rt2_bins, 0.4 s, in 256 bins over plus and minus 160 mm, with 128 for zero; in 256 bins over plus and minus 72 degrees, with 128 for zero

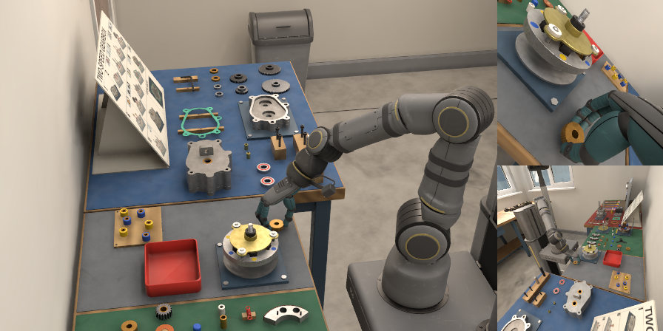R 322 -171 15, 0 0 -100, 100 1 0, 24, tips 13 21 104, 20 57 105, 5 57 105. Base. Camera 547 993 979, -12 -82 -56, -99 15 -1

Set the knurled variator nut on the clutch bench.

0 128 128 128 128 128 128 169 127 112 132 129 136 130 128 136 131 128 128 128
